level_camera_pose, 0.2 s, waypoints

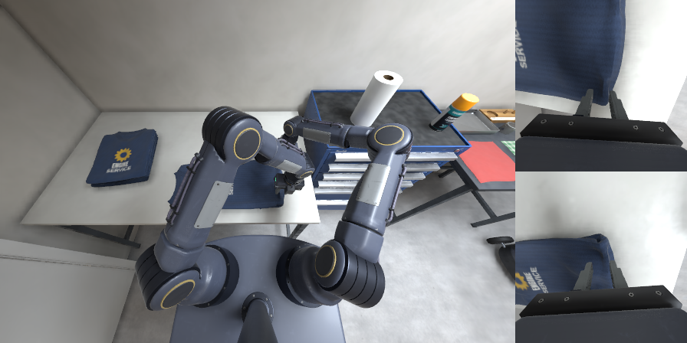R 104 689 505, -18 98 -2, 98 18 1, 31. L 106 688 336, -18 98 5, 98 18 1, 30. Base. Head 0 57. Camera 1586, 0 84 54, 100 0 0
R526672376482598498598518501031 L526672334482598505598518501030 B500500500 E500500

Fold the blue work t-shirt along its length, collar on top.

R522670376485599498599515501038 L522670334485599506599515501036
